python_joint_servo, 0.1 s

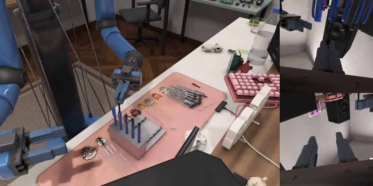R joints 45 5 92 92 -105 -82, 465 -297 986, 50 87 0, -87 50 0, 40. L joints -23 -13 106 87 -36 -86, 441 -84 959, 50 -86 1, 86 50 -1, 4. Torso joints 674. Base. Camera 792 -404 1375, -50 58 -64, 76 65 1
right.servo_j([0.788, 0.084, 1.611, 1.605, -1.832, -1.437])
right.gripper.move(0.040)
left.servo_j([-0.408, -0.235, 1.851, 1.521, -0.636, -1.496])
left.gripper.move(0.004)
torso.move(0.674)
base.move(0.000, 0.000, 0.000)

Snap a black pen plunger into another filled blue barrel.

left.servo_j([-0.408, -0.233, 1.828, 1.549, -0.635, -1.531])
left.gripper.move(0.000)
